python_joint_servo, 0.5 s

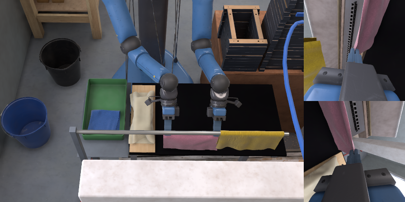R joints -33 27 83 -24 -73 -57, 659 65 159, 69 0 -73, 73 0 69, 2. L joints 8 15 101 7 -74 -98, 661 278 157, 68 -1 -73, -73 0 -68, 2. Torso joints 530. Base. Camera 1361 -18 1542, -53 1 -85, 0 100 1
right.servo_j([-0.584, 0.476, 1.442, -0.411, -1.278, -0.994])
right.gripper.move(0.002)
left.servo_j([0.148, 0.269, 1.759, 0.115, -1.287, -1.715])
left.gripper.move(0.002)
torso.move(0.530)
base.move(0.000, 0.000, 0.000)

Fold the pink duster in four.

right.servo_j([-0.553, 0.529, 1.243, -0.486, -1.033, -0.932])
right.gripper.move(0.000)
left.servo_j([0.140, 0.314, 1.576, 0.136, -1.024, -1.735])
left.gripper.move(0.000)
